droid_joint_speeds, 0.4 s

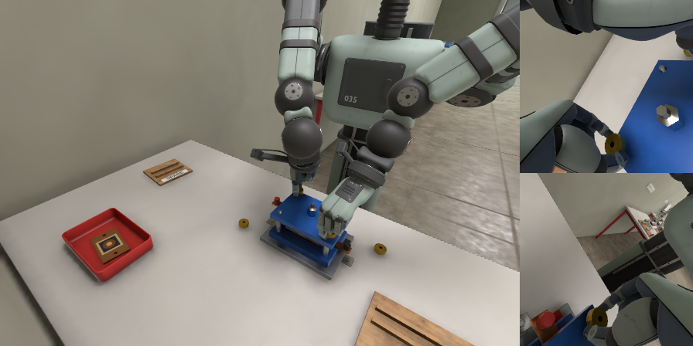R joints 129 -16 16 90 -15 -73 -154, 391 -54 882, 1 -1 -100, -98 -18 0, 11, tips 13 21 105, 13 53 105, 6 38 53, -9 36 47. L joints 128 14 42 119 34 19 -13, 481 58 881, -1 0 -100, -95 32 1, 11, tips 13 -22 104, 13 -54 105, 5 -37 53, -8 -37 47. Torso joints 684. Base. Camera 853 128 1239, -71 -45 -54, -55 84 2

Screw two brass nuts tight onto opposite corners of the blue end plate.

[-0.09, 0.73, 0.32, 0.27, 0.25, 0.50, 1.01, 1.00, 0.000, 0.000, 0.000, 0.000, 0.000, 0.000, 0.000, 0.000, 0.000, 0.000, 0.000, 0.000, -0.10, 0.43, -0.19, -0.24, -0.85, -0.76, -1.93, 1.00, 0.000, 0.000, 0.000, 0.000, 0.000, 0.000, 0.000, 0.000, 0.000, 0.000, 0.000, 0.000, -0.004, 0.000, 0.000, 0.000]
